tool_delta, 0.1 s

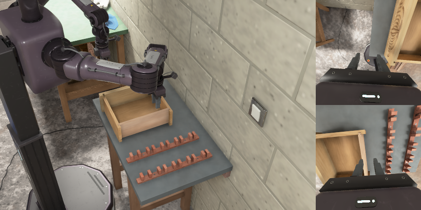R -5 1094 1223, 0 100 0, 41 0 -91, 30. L -281 1090 1521, 0 100 0, 41 0 -91, 50. Base. Camera 1286, 0 67 74, 100 0 0

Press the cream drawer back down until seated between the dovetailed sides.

R522484524500500500500 L500500500 B500500500
